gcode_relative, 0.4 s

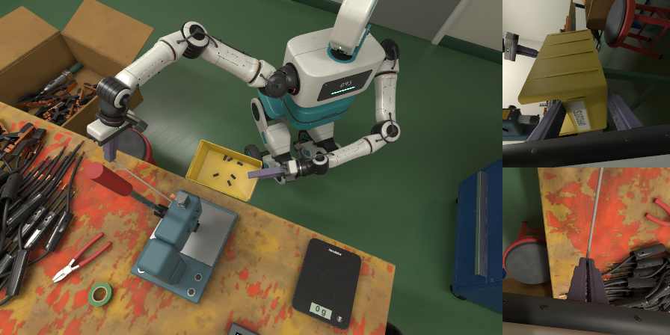R 117 -831 859, 4 -38 -93, 61 -72 32, 4. L 268 -398 691, -25 -95 -18, -24 24 -94, 68. Camera 687 -640 1659, -41 23 -88, 38 92 6

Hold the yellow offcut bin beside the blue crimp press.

T1 G91 G1 X-20.2 Y37.7 Z0.6 A2.5 B2.3 C-4.1 S0.5
T2 G91 G1 X0.0 Y0.0 Z0.0 A0.0 B0.0 C0.0 S58.4
